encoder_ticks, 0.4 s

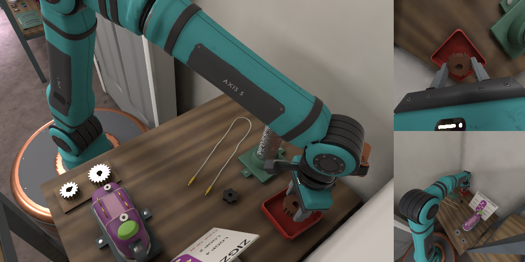R joints -18 17 97 0 66 -30, 766 228 791, 0 0 -100, -74 67 0, 53. Camera 803 -137 1373, -46 46 -76, 69 72 2
1845,2241,3146,2049,2801,1705,53

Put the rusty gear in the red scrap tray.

1844,2250,3167,2049,2770,1705,43
